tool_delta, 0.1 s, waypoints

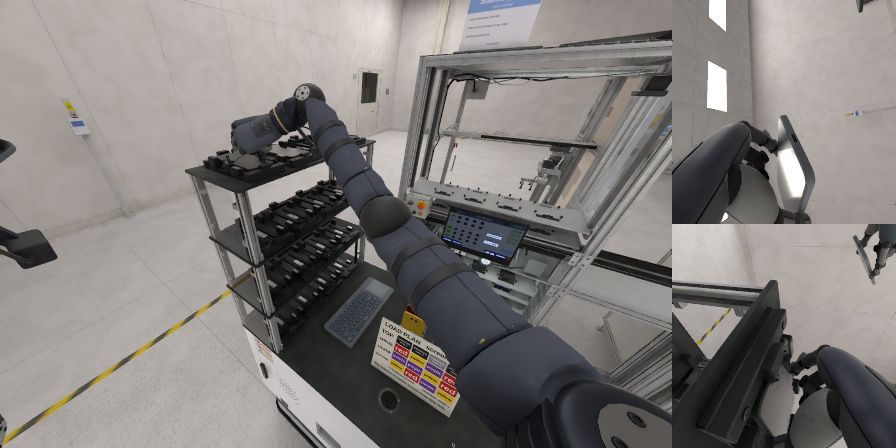R -236 162 573, -59 62 52, -67 -1 -74, 46, tips 15 6 124, 15 90 125, 6 45 62, -10 43 55, -22 42 51. L -452 45 240, -96 18 21, -11 43 -89, 48, tips 15 -4 125, 15 -88 126, 6 -45 63, -10 -43 56, -22 -42 51. Base. Head -29 32. Camera 822, 0 52 85, 100 0 0

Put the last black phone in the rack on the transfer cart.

R499500498500501500485t501526497i501474498m500500500r500500500l501499501 L499500499501500500485t500474498i501523498m500501500r500501500l501501501 B500500500 E502500
